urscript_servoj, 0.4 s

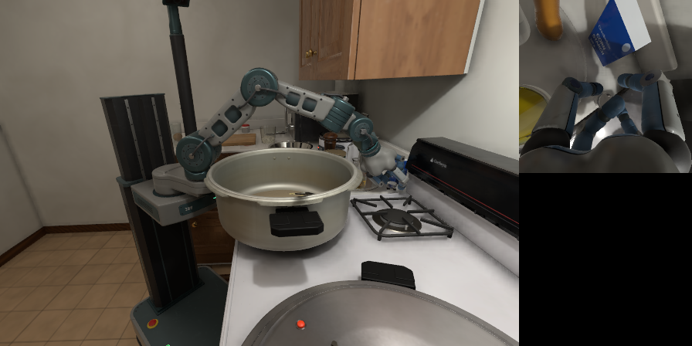R joints -10 -27 41 80 -18 22 72, 649 472 941, 28 57 -77, 92 -40 3, 33, tips 0 -19 157, 41 0 158, 0 33 157, 21 0 116. Torso joints 573. Camera 875 -348 1276, -67 65 -35, 71 71 -5
servoj([-0.1749, -0.4690, 0.7130, 1.4013, -0.3175, 0.3815, 1.2633])
rq_move(202)
set_thumb([0.000, -0.019, 0.157])
set_index([0.041, 0.000, 0.158])
set_middle([0.000, 0.033, 0.157])
set_ring([0.021, 0.000, 0.116])
set_torso([0.573])

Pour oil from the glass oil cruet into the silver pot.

servoj([-0.1721, -0.4630, 0.6412, 1.3943, -0.3349, 0.4575, 1.2865])
rq_move(203)
set_thumb([0.000, -0.020, 0.158])
set_index([0.041, 0.000, 0.157])
set_middle([0.000, 0.032, 0.157])
